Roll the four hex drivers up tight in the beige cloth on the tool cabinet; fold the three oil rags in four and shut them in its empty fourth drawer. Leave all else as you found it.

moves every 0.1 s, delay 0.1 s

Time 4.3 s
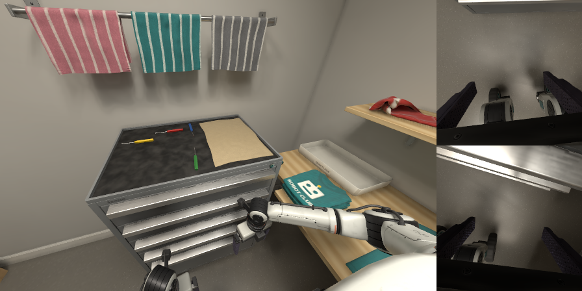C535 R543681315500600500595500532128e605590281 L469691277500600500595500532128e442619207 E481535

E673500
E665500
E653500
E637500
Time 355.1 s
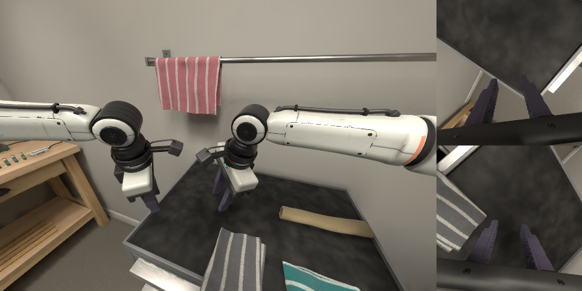C528 R500588327478595522468471590043e582522277 L454587325494596527532527409043e387515284 E515528

R495492515512512504500 L493493531512513501500
R494492514512512504503 L494492531513513502503
R494493515511512504500 L494493529513513502500
R495492515511512504500 L495492529512513501500
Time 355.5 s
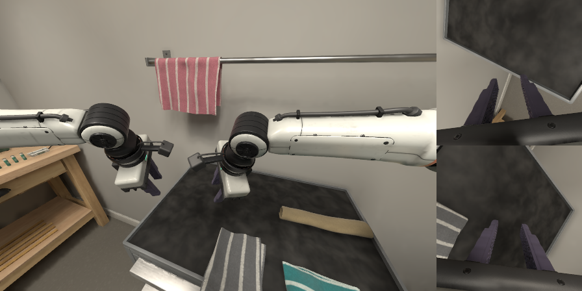C528 R498584334479586546490452587043e581516275 L450583340500588547510547412043e380521280 E515528

R495492515512512504500 L496492528512514501500
R496491515512512504500 L497492527513513502500
R497491516513511504500 L498492525513512501500
R498491516514509502500 L499491524513511500500
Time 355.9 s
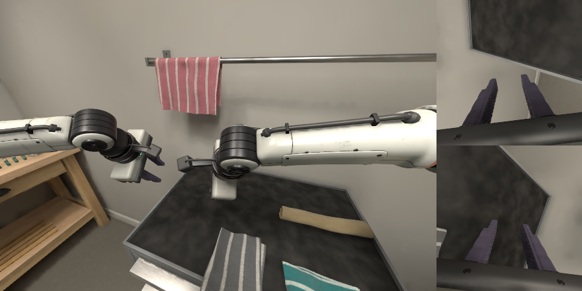C528 R496580341484575564508437577046e576514276 L449580353509578562492562422046e376528276 E515528

R498491517515505500500e487496501 L500491524515508498500
R498491518516502498500 L500491524517504496500
R499491519517501496500 L500491522517503495500
R500491519517501496500 L500490521518503495500
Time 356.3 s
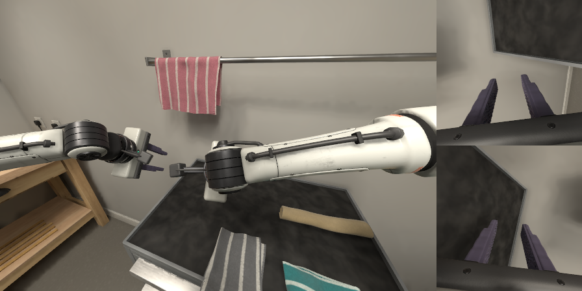C528 R495576348489558581512420559046e571513276 L448575363518562577487579440046e372534271 E515528

R499490519517501496500 L500490520518502495500
R499490519517501496500 L500489520517503495500
R500490519518500496500 L500489519517503495500
R500490518518500496503e486507504 L500489517518503495500
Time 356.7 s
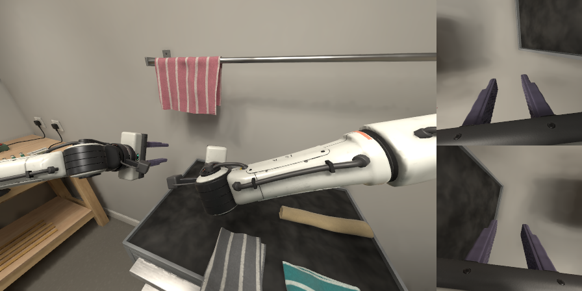C528 R494572356493539592508409540046e566515278 L448572371525541588490591460046e370539269 E515528

R500488516517501497500 L500488516518503495500
R498487514517501496500 L499487515517503495500
R498488513517501496500e489517506 L500487513517503495500
R498488511517500496503e494522507 L501487511518503495500
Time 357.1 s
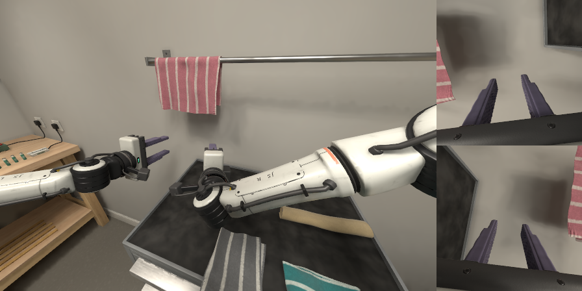C528 R494567364495510599502401511049e559521281 L448566379531512594497599488046e370542269 E515528

R499487509517500495500e497522506 L501485510518503495500
R499486507517500494500e498522505 L501483509518503495500
R498485507517500494500e498522504 L501483508518503495500
R498485507517500494500e496523504 L501483507517503495500
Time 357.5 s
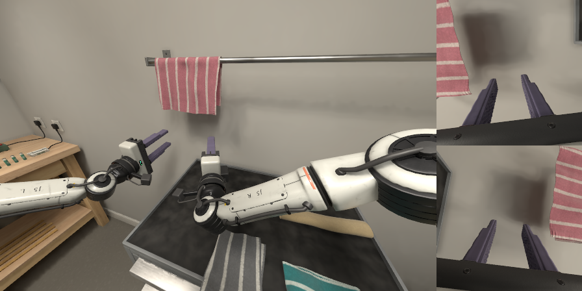C528 R493561368495485599495401485049e557531283 L448560383535485592504599515046e373543275 E515528

R498484506516500494500e497521503 L501483506517503495500e510506516
R498483504516500494500e498520502 L500482505518503495500e512507517
R498483504517500494500e499520501 L500482505518503495500
R497482503517500494500e497520501 L500481504517503495500
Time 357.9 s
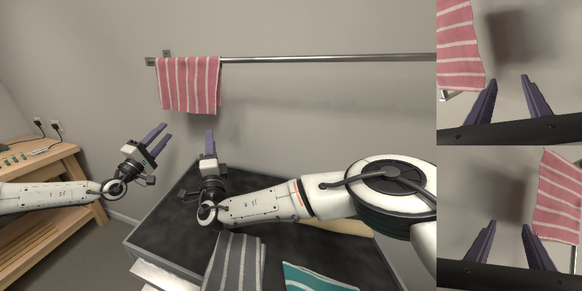C528 R492553370493462592486409461049e556540284 L448553386537459583513591540046e378545283 E515528

R497482502517500494500e496517500 L500482502517503495500e508503509
R498483500516499495500e497515500 L499482501516503496500e517507519
R498487500512499496500e499511499 L500487501513502497500
R499492500507500497500e499509500 L501492501508501498500
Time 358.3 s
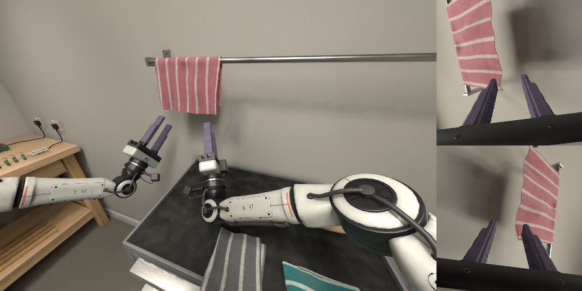C528 R491546371488441580479423440049e554547284 L448545387538437568520578560046e385548291 E515528

L500496500
L499498499501500499500
hold
hold
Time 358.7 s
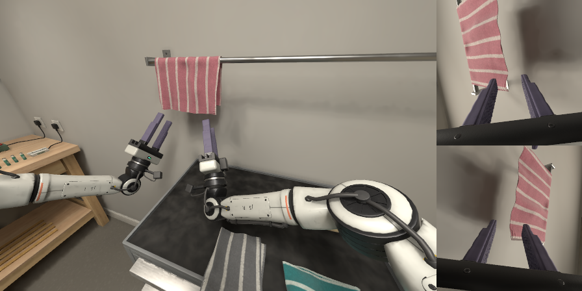C528 R491544371487438577478426437049e554548284 L448543387537433565522574564046e386548292 E515528

R500500500
hold
R501499501501500500500 L501500501
R502497503e502504500 L501498502
R502494506502500499500e503507500 L502495504502500499500
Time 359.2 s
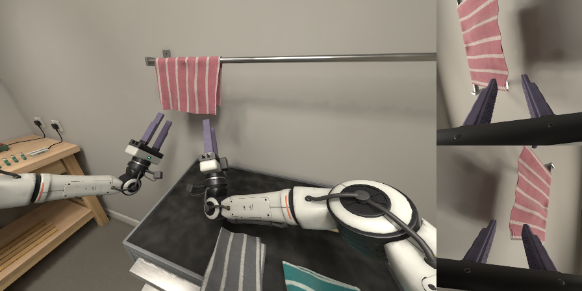C528 R491544371487437577478426436049e555549284 L449543387537433565522574563046e386548292 E515528

R504490509504500498500e502508500 L503490507504500498500
R504488511505500498497e502510499 L503488508505500498500
R503486510506500498500e499509499 L502487506506500498500
R501485507507500498496e495506499 L501487504507500498500
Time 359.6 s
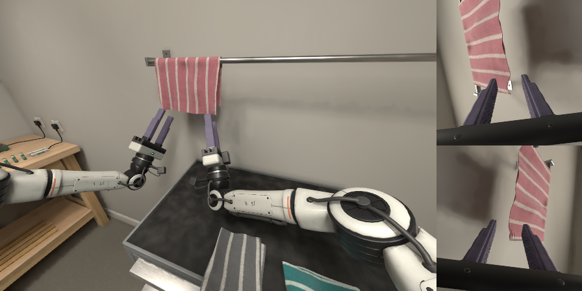C528 R493539376486432572476432431046e555553284 L450538390535428559524568569046e390549296 E515528

R499482506508500497500e492504499 L501486503508500497500
R499485504508500497500e490504499 L501487501507500497500
R499490502506500498500e493502498 L500491501505500498500
R499495501 L499495500
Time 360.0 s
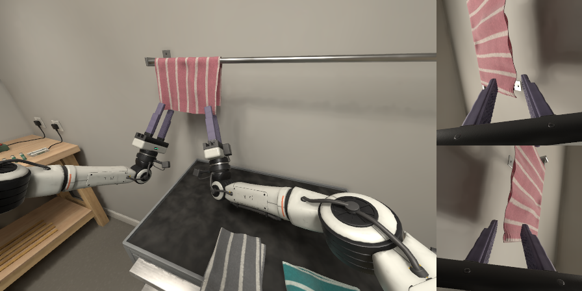C528 R492533377483425564473441424045e551554283 L450533391533421551527560575046e395550299 E515528

hold
R500499500
hold
R500500500500500500493 L500500500501500500493
